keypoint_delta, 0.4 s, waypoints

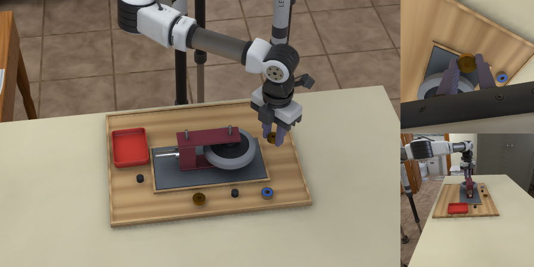R 158 1139 1068, 0 100 0, 72 0 -70, 27. Base. Camera 1227, -1 73 69, 100 1 0

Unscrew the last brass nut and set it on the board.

R519556503524499485476499515 B500500500
